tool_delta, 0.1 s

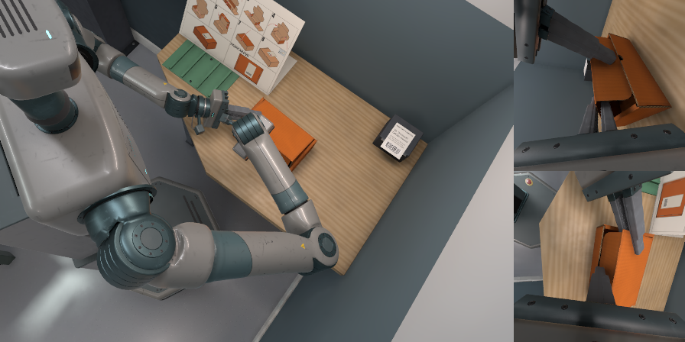R 97 1132 435, 18 96 20, 62 -27 73, 0. L 91 1127 536, 95 31 1, -29 91 -30, 7. Base. Camera 2099, 8 95 29, 100 -8 0

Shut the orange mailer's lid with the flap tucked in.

R500495505500500500500 L502508499505501505493 B500500500
